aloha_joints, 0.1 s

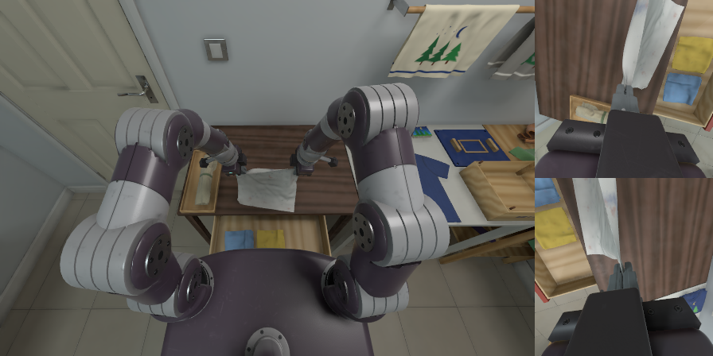R joints -9 20 32 101 17 14 -98, 465 -113 979, 24 10 -97, 97 0 24, 5. L joints -7 6 57 83 32 21 -114, 468 97 978, 24 -22 -95, -97 0 -25, 2. Torso joints 775. Base. Head 0 57. Camera 12 0 1637, 54 0 -84, 0 -100 0
[-0.119, 0.112, 0.995, 1.444, 0.561, 0.368, -1.987, 0.02, -0.150, 0.342, 0.551, 1.770, 0.297, 0.236, -1.714, 0.06, 0.775, 0.000, 0.000, 0.000, 0.002, 1.001]

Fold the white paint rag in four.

[-0.122, 0.114, 0.996, 1.443, 0.562, 0.365, -1.986, 0.03, -0.148, 0.354, 0.549, 1.751, 0.298, 0.228, -1.718, 0.00, 0.775, 0.000, 0.000, 0.000, 0.003, 1.001]
